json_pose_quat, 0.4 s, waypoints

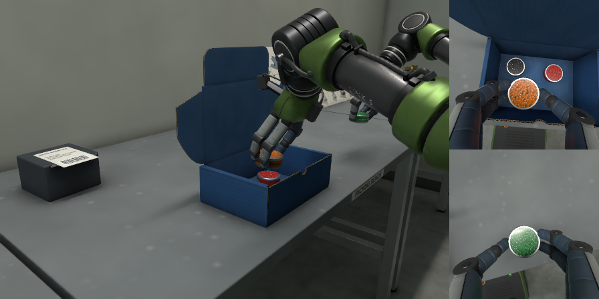R 498 -384 114, 37 -6 -93, -17 -99 0, 42, tips 0 -31 145, 12 29 146, -12 29 146. L 498 34 102, 43 1 -90, 2 -100 0, 42, tips 0 30 145, 12 -29 146, -12 -30 146. Base. Camera 129 585 317, 63 -72 -30, -75 -66 1
{"right": {"position": [0.498, -0.384, 0.114], "rotation": [0.016, 0.978, -0.084, 0.191], "gripper": 0.042, "thumb": [0.000, -0.031, 0.145], "index": [0.012, 0.029, 0.146], "middle": [-0.012, 0.029, 0.146]}, "left": {"position": [0.498, 0.034, 0.102], "rotation": [0.002, -0.976, -0.011, -0.218], "gripper": 0.042, "thumb": [0.000, 0.030, 0.145], "index": [0.012, -0.029, 0.146], "middle": [-0.012, -0.030, 0.146]}, "base": [0.000, 0.000, 0.000]}

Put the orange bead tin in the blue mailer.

{"right": {"gripper": 0.027, "thumb": [0.000, -0.017, 0.142], "index": [0.012, 0.015, 0.142], "middle": [-0.012, 0.018, 0.144]}, "left": {"position": [0.496, 0.035, 0.027], "rotation": [0.001, -0.982, -0.009, -0.191], "gripper": 0.027, "thumb": [0.000, 0.016, 0.142], "index": [0.012, -0.016, 0.142], "middle": [-0.012, -0.019, 0.144]}}
